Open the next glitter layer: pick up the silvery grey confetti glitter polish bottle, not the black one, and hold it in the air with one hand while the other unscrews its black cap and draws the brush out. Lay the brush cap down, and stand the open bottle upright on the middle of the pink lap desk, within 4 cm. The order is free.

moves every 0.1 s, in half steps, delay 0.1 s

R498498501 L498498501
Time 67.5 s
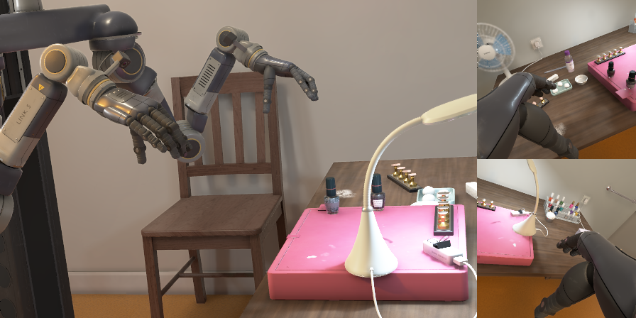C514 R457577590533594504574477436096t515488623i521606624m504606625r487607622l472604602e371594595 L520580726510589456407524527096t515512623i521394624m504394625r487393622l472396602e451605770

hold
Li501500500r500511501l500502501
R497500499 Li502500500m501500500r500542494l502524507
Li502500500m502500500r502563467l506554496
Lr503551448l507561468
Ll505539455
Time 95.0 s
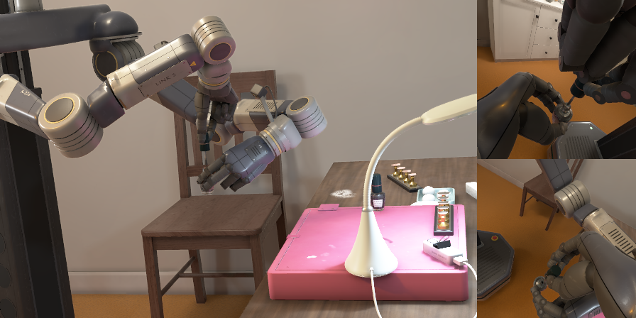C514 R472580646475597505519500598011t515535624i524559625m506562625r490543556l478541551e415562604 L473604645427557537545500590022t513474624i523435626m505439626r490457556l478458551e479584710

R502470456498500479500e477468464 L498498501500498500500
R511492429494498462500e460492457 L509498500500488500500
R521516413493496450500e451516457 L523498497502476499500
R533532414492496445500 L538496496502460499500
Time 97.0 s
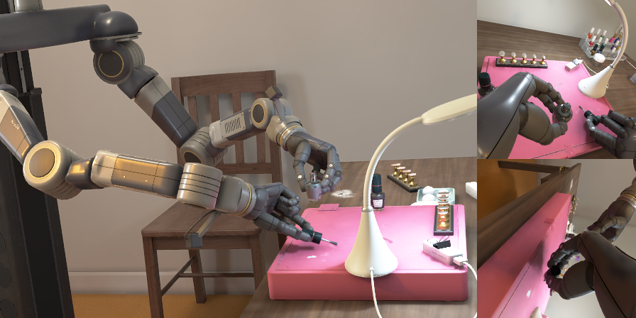C514 R516622595581558491511500599011t515534624i524559625m507561625r490543556l478541551e405583605 L527607622485561422402498518022t513474624i523435627m505439626r490457556l478458551e466605728

L555520450501442497500
L545524457501452497500
L536530466502466499500
Rt503521492m499489495 L528534477502478499500
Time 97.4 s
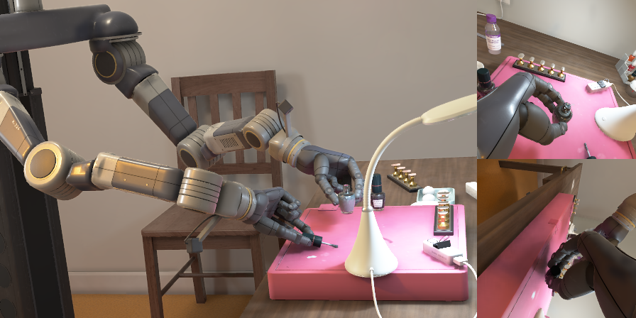C514 R516624595581557491511500599011t515534624i523559625m507561625r490543556l478541551e405583605 L539612612515561422402499480022t513474624i523435627m505439626r490457556l478458551e465601714

L521536485502486499500
L513534491502492499500
Rt503522491i498489496 L511528495
L506516499
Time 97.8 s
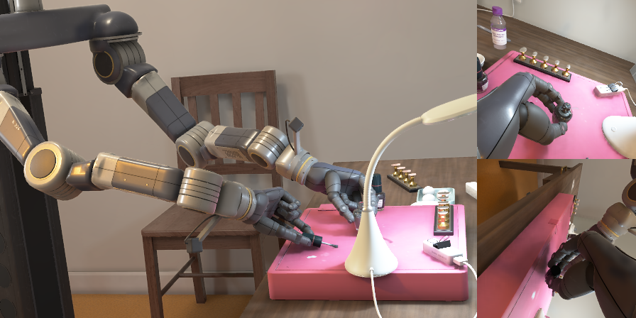C514 R516624595581558491511500599011t515534624i523559625m506561625r490543556l478541551e405583605 L544619609522562425404500471022t513474624i523435627m505439626r490457556l478458551e465597706

hold
Ri498488496m500488495 L496498502
hold
hold
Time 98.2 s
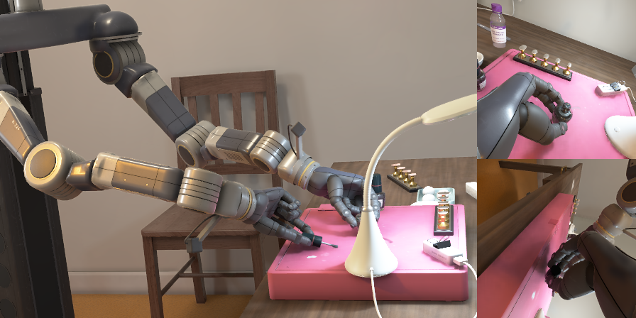C514 R516624595581558491511500599011t515535624i523559625m506562625r490543556l478541551e405583605 L545621608523562425404500471022t513474624i523435627m505439626r490457556l478458551e465597706

hold
Rt503521492i498489496m499489495 L498500501
L498504501
Rt503520493 L498506501
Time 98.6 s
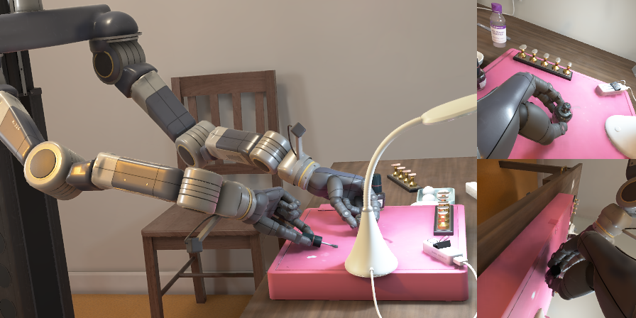C514 R516624595581558491511500599011t515535624i523559626m507562625r490543556l478541551e405583605 L545621608522562425404500471022t513474624i523435627m505439626r490457556l478458551e465597706

Rt503519493 L498506501
L499510503
Ri498490496 L499512503
L498498501500500500500
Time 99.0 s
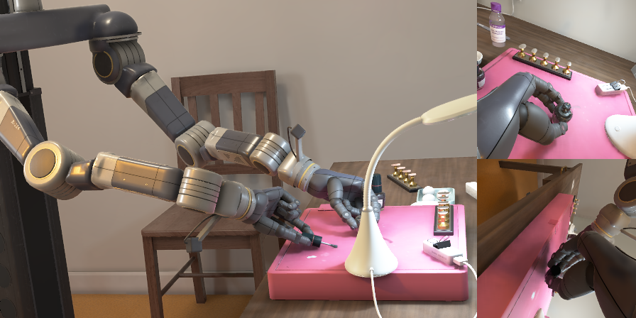C514 R515623595581558491511500599011t515534624i523559625m506561625r490543556l478541551e405583605 L545622608523561424404500471022t513474624i524435626m505439626r490457556l478458551e465597705

Rt502516494i499491497m500491496 L499498503
hold
hold
hold
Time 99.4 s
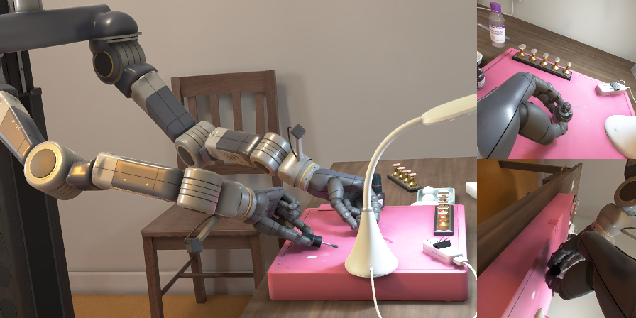C514 R516623595581558491511500599011t515534624i524559625m507561625r490543556l478541551e405583605 L545622608523561424404500471022t513474624i524435627m505439626r490457556l478458551e465597706

hold
Rt502513496i498494498m499493497 L496500502501498502500t505465487
Rt501504499i499498499m500498499 Lt504475492i499512495m501509495r500501502l500501501
Rt500499500i500501500m500501500 Lt502495499i500498499m501494499r500502506l501502505
